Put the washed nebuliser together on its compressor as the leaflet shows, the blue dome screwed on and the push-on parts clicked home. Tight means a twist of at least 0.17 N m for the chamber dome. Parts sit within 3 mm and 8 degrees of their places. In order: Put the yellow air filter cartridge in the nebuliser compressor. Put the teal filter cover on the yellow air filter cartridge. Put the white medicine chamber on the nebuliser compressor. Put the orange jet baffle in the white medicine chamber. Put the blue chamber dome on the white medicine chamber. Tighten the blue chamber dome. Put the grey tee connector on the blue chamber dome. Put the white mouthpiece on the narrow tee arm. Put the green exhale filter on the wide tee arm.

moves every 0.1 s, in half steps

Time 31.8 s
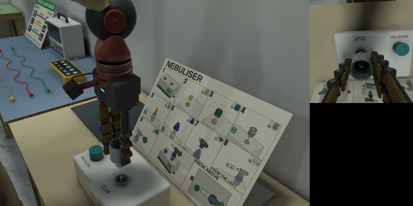C529 R483591363500600500441500581040e417444342

hold
R498498501
hold
hold
hold
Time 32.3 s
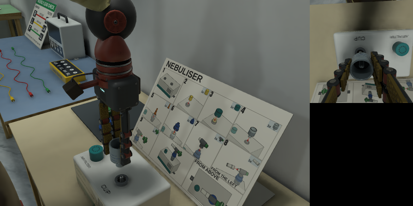C529 R483591363500600500441500581040e417444342

R500512496
R501528493
R499534494
R498528496501500497500
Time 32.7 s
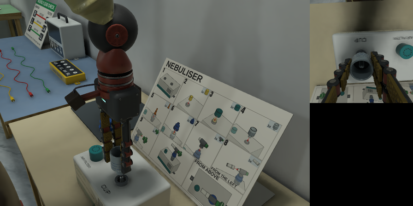C529 R483597362500600500441500581040e421445343

R499516498e519506507
R497510499e517504508
R499504498e514504507
R497504499e509506505
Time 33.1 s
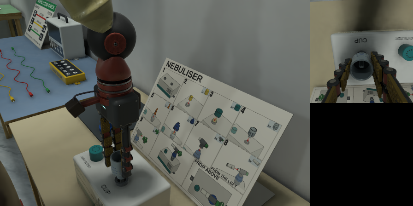C529 R483600362501600501441500581040e423446344

R499502498e509506505
R497502499e509506505
R499500498e509504505
hold
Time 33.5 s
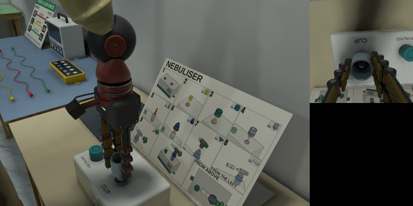C529 R483601362501600501441500581040e424447344

hold
hold
R497502499
R497508499
R497512499
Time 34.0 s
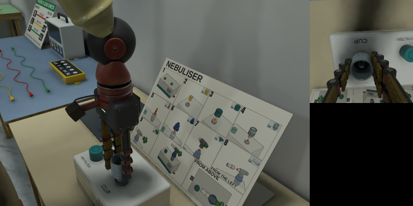C529 R483602362501600501441500581040e425447344

R499512498
R499516498
R499520498
R497522499
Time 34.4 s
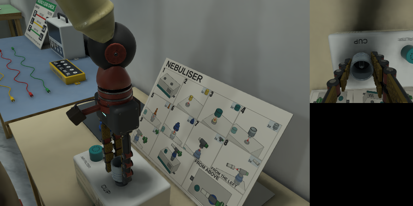C529 R483604362501600501441500581040e427448345

hold
hold
R497512499
R497500499
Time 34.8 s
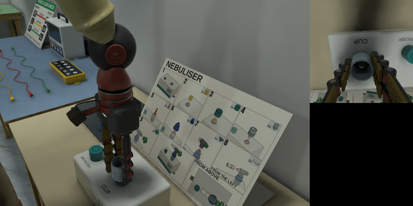C529 R483604362501600501441500581040e428448345

R497488499
R496486497
hold
hold
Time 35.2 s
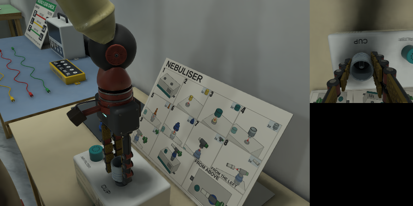C529 R483604362501600501441500581040e426448345

R499492498500500500518
R499496498
R499498498
hold
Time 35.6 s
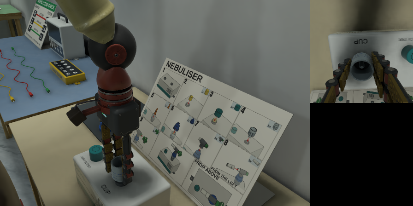C529 R483604362501600501441500581046e427448345

hold
R498498501
hold
hold
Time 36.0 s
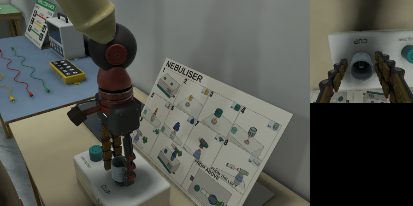C529 R483604363501600500441500581058e427448345

hold
R499470498
R499440498
R498414501
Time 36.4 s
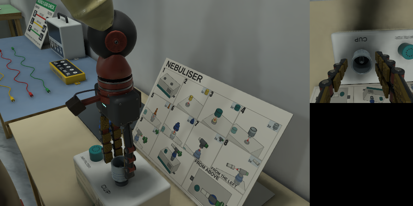C529 R483597363501600501441500581058e423446344

R495414509
R492440548
R486474593
R485498622
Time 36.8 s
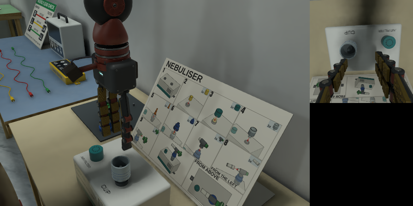C529 R481587375501600500441501581058e415442344

R483506628
R479510625
R478510623
R480512622503500501500
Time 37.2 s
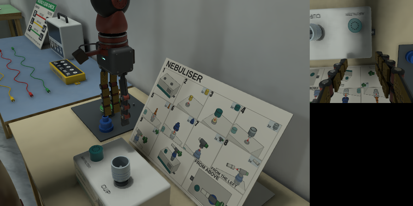C529 R477589401501600499441501581058e418444355

R483514623
R483516623
R483516623503500501500
R480518622
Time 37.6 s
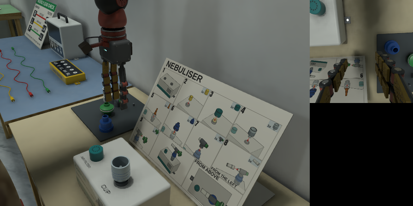C529 R474592426501600499441501581058e422449369

R481518624
R483518623
R482518621
R482520621
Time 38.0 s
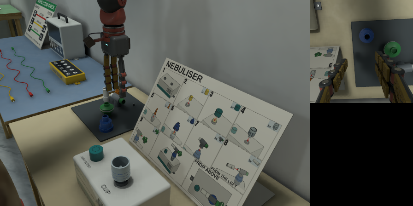C529 R470596451500600499442501581058e425457384

R482520621
R483520623
R483522623
R482524621
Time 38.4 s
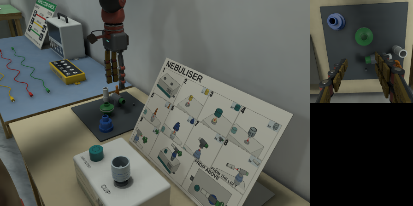C529 R466601476500600499441501581058e426468400

R482524621
R481526619
R482528612
R485526586
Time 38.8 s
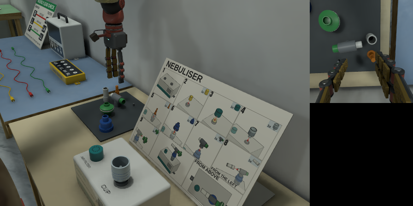C529 R463607500500600499441501581058e426483415

R490522558
R495512527
hold
hold
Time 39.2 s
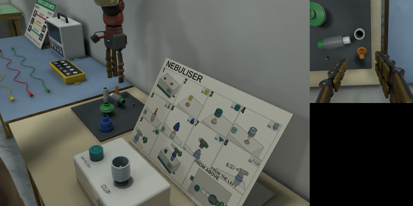C529 R462609506500600500441500581058e426489420

R498496496
R499502498500500500470
R497520499
R495540498
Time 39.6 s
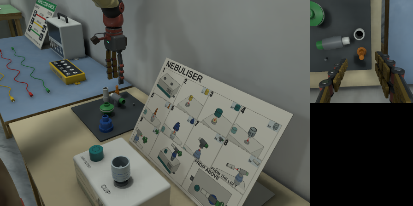C529 R462612506500600500441500581057e426490421

R496550495
R498542496
R501520497
R498504496
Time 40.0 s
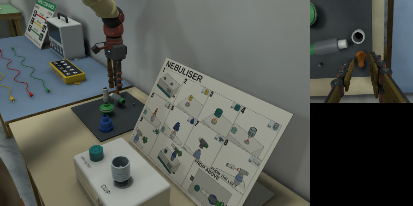C529 R462620506500600500441500581028e426495423

hold
R498496496
hold
hold
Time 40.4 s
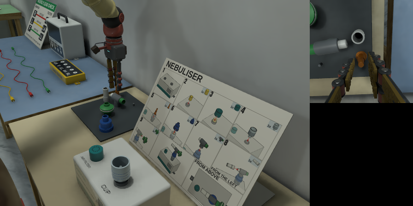C529 R461620506500600500441500581028e426495423

hold
R500494496
hold
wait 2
R501496497500500500472
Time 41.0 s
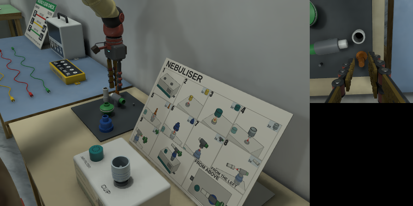C529 R461620506500600500441500581028e426495423

hold
hold
hold
hold
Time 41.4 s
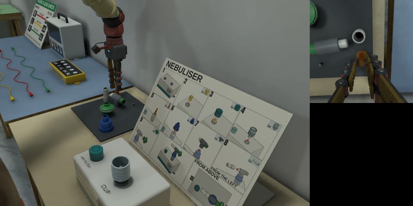C529 R462620506500600500441500581015e427495423

hold
hold
hold
hold
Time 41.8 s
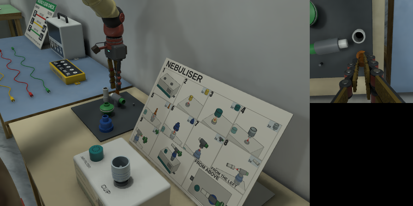C529 R462620506500600500441500581009e427495423

hold
hold
hold
R498494496
hold
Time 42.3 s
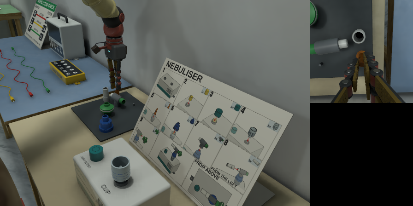C529 R462619506500600500441500581009e427495423

hold
hold
hold
R498466496
R498434492
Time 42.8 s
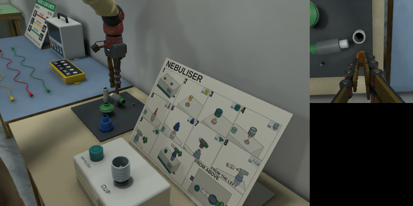C529 R461616506500600500441500581009e426493422

R503410470
R509412438
R513422405
R514436385
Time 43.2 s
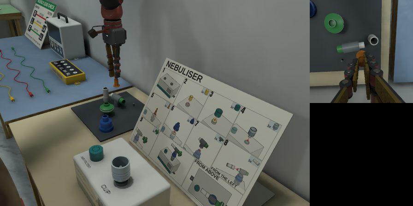C529 R463600492501600501441499581009e425478412

R516450375
R517456372
R516460371
R517460368
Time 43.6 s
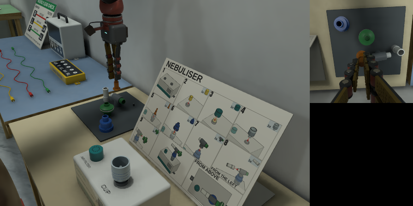C529 R467592467500600501441499581009e424462394

R517462368
R517464368498500501500
R517468368
R517470368
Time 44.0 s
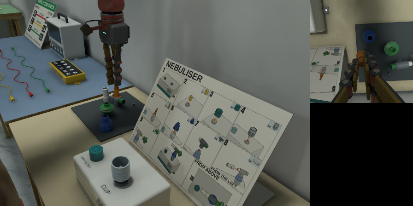C529 R471585440500600502441499581009e421451376

R517470368
R517474366
R518474365
R518476365
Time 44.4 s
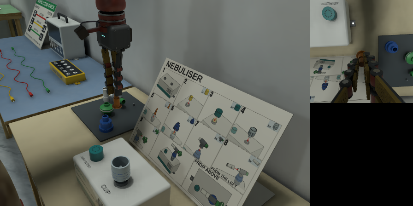C529 R475580414500600501441499581009e417444360

R518476365
R518480365
R518482365
R518486365
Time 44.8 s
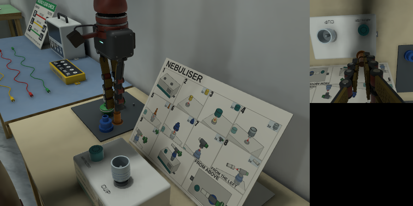C529 R479577387500600501441499581009e411440347

R519492367
R517500372
R513512401
R507522435
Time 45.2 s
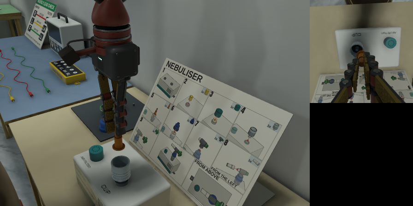C529 R482578364500600501442499581009e408439340

R503516470
hold
R499498498500500500500
hold
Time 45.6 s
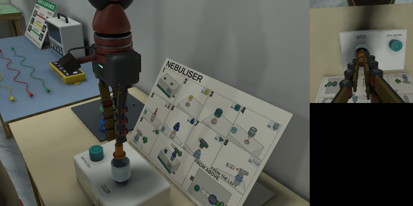C529 R483579362500600500441500581009e409440339

hold
hold
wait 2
R498498501
hold
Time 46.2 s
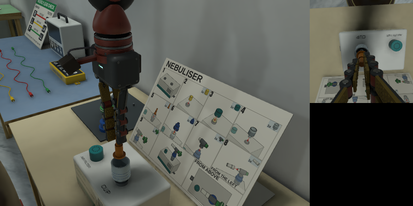C529 R483580362500600500442500581009e410440339

hold
R499498498
hold
R499506498
R499522498501500497500
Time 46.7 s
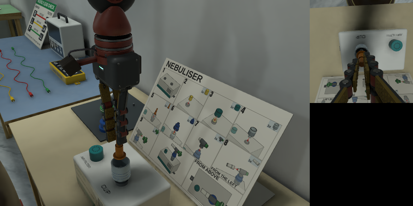C529 R483581362500600500442500581009e410440340

R499534498
R499534498501500497500
R499526498
R496518497
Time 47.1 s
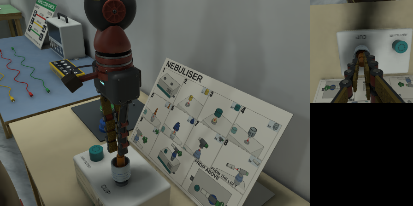C529 R483588362501600501442500581009e414442341

R496518497
R496522497
R497524499
R500520500
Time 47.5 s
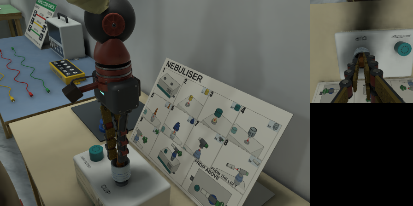C529 R483593362501600501442500581009e418443342

R499514498
hold
hold
R497500499500500500519
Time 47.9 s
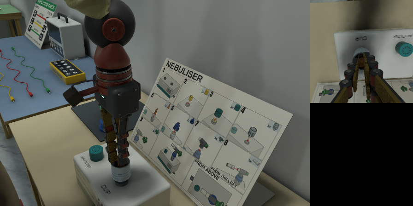C529 R483594362501600501441500581009e419444342

hold
hold
hold
hold
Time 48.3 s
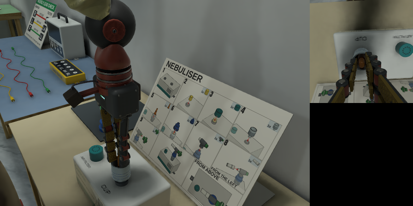C529 R483594362501600501441500581022e419444342

hold
hold
hold
R499496498
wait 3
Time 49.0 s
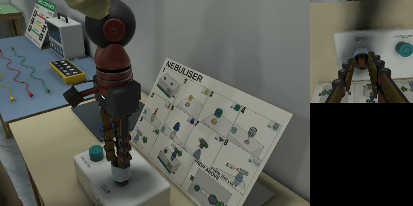C529 R483594362501600501442500581028e419444342

R494470511500498500538
R489446529500494500500
R480450569500488500500
R469480603500482500500
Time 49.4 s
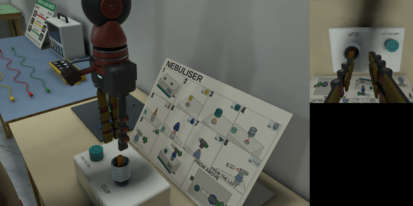C529 R480587371501600501437500578034e413442343

R464506625498478501500
R466518629501478502500
R464524625501478502500
R462528622503476501500
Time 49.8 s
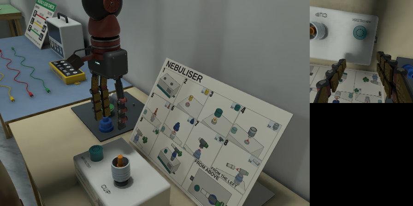C529 R473591398501600499426502567066e416444353

R462532622503476501500
R465534623504478503500
R467538622504478503500
R466542620504476500500
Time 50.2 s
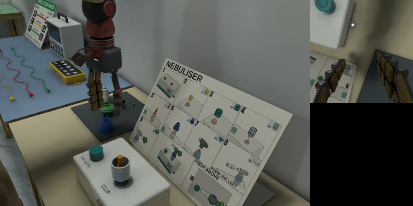C529 R466598423500600499416501554066e420450368

R464544616504476500500
R465544609503478501500
R474542585504484503500
R483536557504490503500
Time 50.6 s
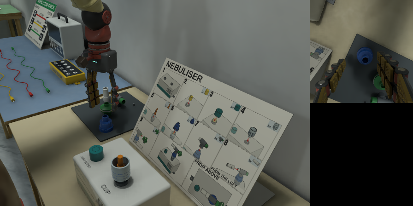C529 R460608443500600499409501542066e422458384

R492520526
hold
R499496498
R499496498502500499500
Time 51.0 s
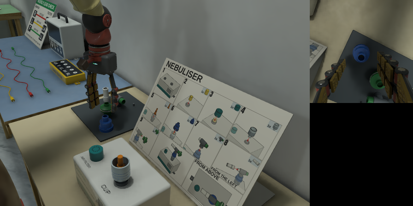C529 R459609445500600500409500541066e423461387

hold
hold
R501524497
R501550497
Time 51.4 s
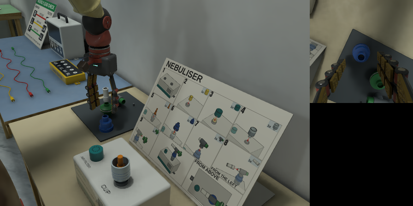C529 R459612446500600500409500541066e423462388

R500570496
R501568497
R498560496
R498548496
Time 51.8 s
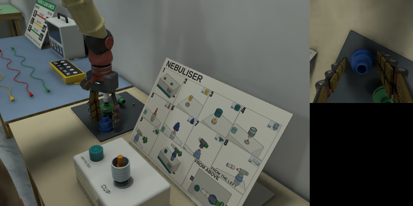C529 R459626446500600500409500541066e427470395

R499526498
hold
hold
hold
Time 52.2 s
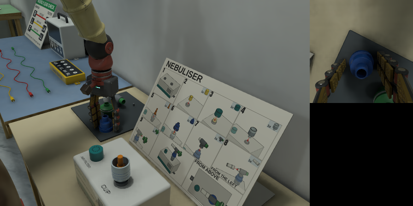C529 R459629446500600500409500541066e428472396

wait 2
R499496498500500500460
R498496496500500500460
R500496496500500500460
hold
R499496498500500500460
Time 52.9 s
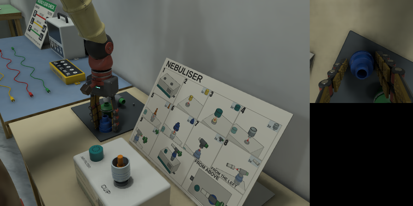C529 R459629445500600500409500541055e428472396

R499496498500500500460
R499496498500500500460
R501498497500500500490
R499498498502500499490
